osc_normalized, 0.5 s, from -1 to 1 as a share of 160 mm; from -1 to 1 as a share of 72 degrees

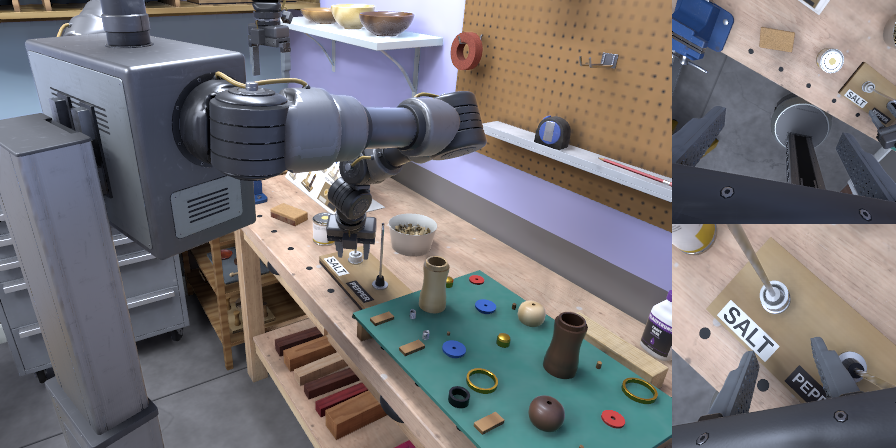R 499 -63 91, 35 24 -90, 57 -82 0, 52. L 554 289 468, 0 0 -100, 0 -100 0, 110. Base. Camera -319 -783 725, 65 61 -45, 69 -72 1

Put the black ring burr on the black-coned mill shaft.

[-0.570, -0.443, 0.084, -0.003, 0.002, -0.013, 0.05, 0.000, 0.000, 0.000, 0.000, 0.000, 0.000, -1.00, 0.000, 0.000, 0.000]
